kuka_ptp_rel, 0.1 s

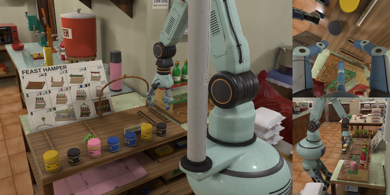R joints -1 12 132 -2 28 4, 335 2 148, 1 -1 -100, 100 -3 1, 68, tips 0 -42 147, 36 21 147, -36 21 147. Torso joints 282. Base. Camera -491 666 634, 75 -52 -40, -56 -83 3

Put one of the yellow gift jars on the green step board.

PTP_REL {A1 -3.90, A2 -0.03, A3 0.87, A4 -1.35, A5 -0.82, A6 4.86}
GRIP(68.4)
